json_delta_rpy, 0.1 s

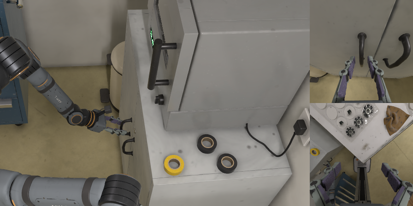R 605 31 1193, 0 0 -100, 0 -100 0, 106. L 206 583 561, 55 61 -57, 75 -67 1, 36. Camera 802 -267 2231, -28 51 -82, 79 60 11

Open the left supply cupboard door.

{}
